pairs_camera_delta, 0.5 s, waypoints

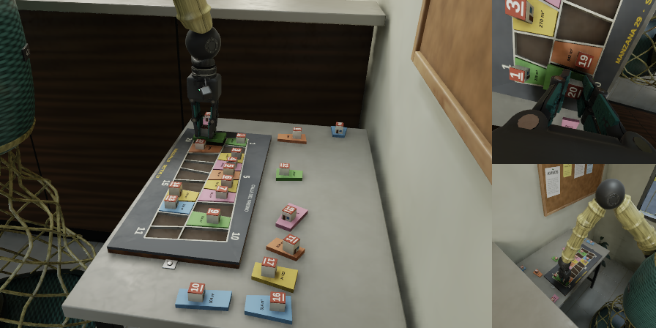R -110 -98 1160, -2 87 49, -99 -9 12, 23. Base. Camera 541, 1 -87 -49

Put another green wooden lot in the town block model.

position x=-1 y=+2 z=+1 rotation rx=+0.0 ry=+0.0 rz=-0.1 grip=-23 | base forward=+0 left=+0 turn_left=+0.0
